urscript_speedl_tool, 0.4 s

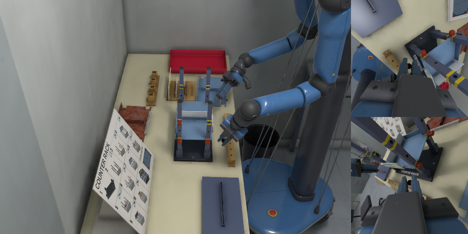R 208 1106 1529, -58 43 -69, -47 51 72, 13. L 191 1105 1210, -35 91 24, -69 -42 59, 13. Base. Camera 1246, 0 63 78, 100 0 0

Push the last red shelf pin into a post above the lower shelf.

speedl(in_tool([0.069, 0.017, -0.010, 0.48, 0.37, 0.38]), a=5) # right
rq_move(255) # right
speedl(in_tool([0.056, 0.036, -0.036, -0.43, -0.50, -0.25]), a=5) # left
rq_move(255) # left
set_base([0.000, 0.000, 0.000])
